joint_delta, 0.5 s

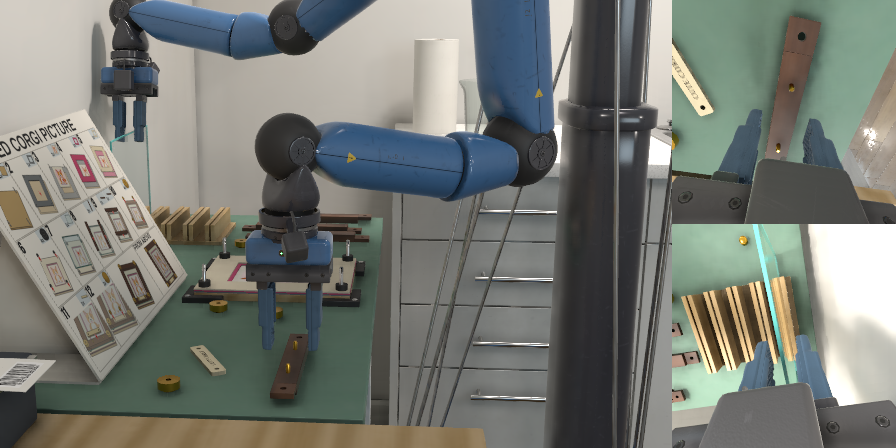R joints 12 47 53 12 -103 -99, 676 -297 187, -1 21 -98, 100 0 -1, 25. L joints 31 -16 116 0 -101 -121, 300 349 44, 0 0 -100, -100 0 0, 42. Torso joints 739. Base. Camera 176 1348 418, 7 -97 -23, -100 -7 0

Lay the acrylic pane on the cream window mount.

R500501499500500500475 B500500500
